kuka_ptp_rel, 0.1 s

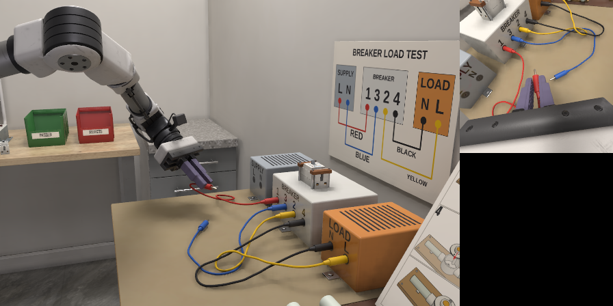R joints 53 107 -119 107 -122 91 133, 760 -228 84, 20 -76 -62, -96 -27 1, 11. Torso joints 634. Camera 213 -1001 401, 61 75 -25, 78 -63 -1

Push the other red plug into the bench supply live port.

PTP_REL {A1 0.00, A2 0.00, A3 -0.35, A4 0.27, A5 -3.06, A6 -4.12, A7 -3.02}
GRIP(0.0)
